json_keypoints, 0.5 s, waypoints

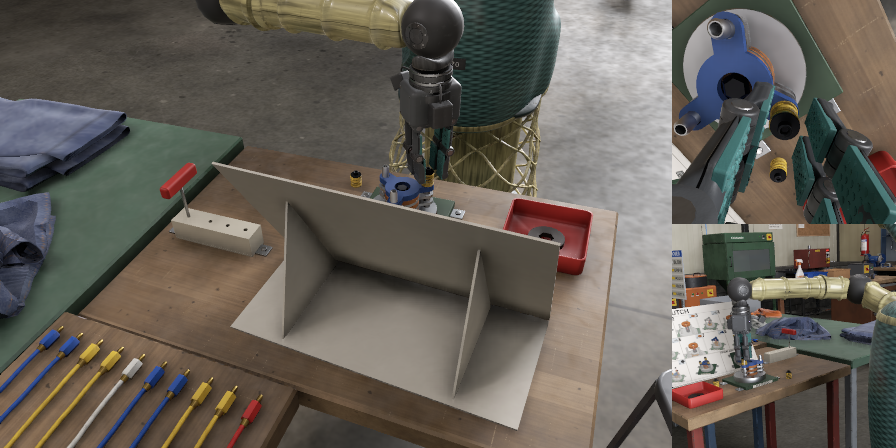R 724 81 115, 0 0 -100, -63 78 0, 26. Camera 1534 290 658, -71 -34 -62, -38 92 -7
{"arm": {"points": [724.1, 81.4, 234.8, 738.3, 63.4, 114.8, 709.4, 99.5, 114.8]}}

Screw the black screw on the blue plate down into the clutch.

{"arm": {"points": [723.8, 81.9, 235.2, 729.9, 73.9, 115.2, 717.4, 89.5, 115.2]}}
